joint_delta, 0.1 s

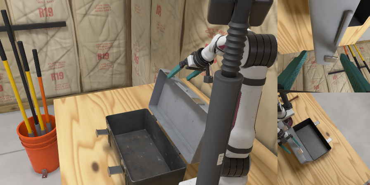R joints 22 -3 116 29 46 -54, 420 -61 1195, 65 19 -73, 0 97 25, 80. Camera -376 397 1631, 82 -29 -49, -33 -94 0

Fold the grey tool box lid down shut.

R447508526487425561500
